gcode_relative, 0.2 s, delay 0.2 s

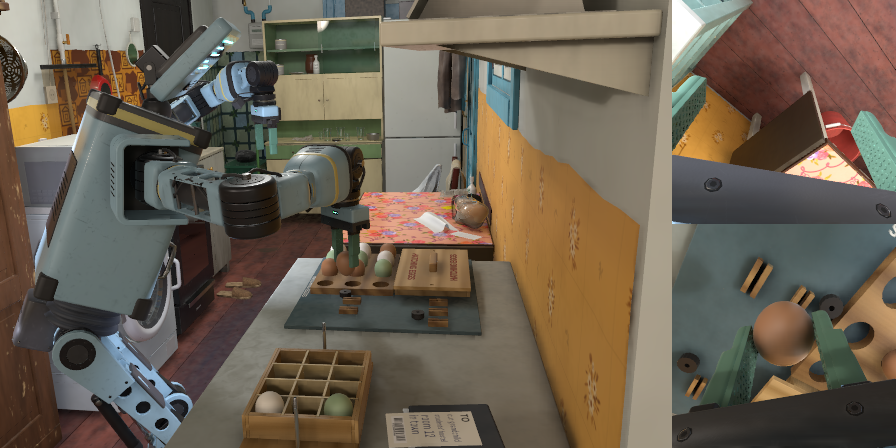R 405 -402 120, 0 0 -100, -21 98 0, 42. L 430 168 295, 0 0 -100, 0 100 0, 110. Base. Camera -148 -1580 540, 40 88 -25, 91 -42 -3

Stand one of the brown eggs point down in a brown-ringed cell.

T1 G91 G1 X-26.7 Y-41.6 Z4.2 A0.0 B0.0 C0.0 S38.0
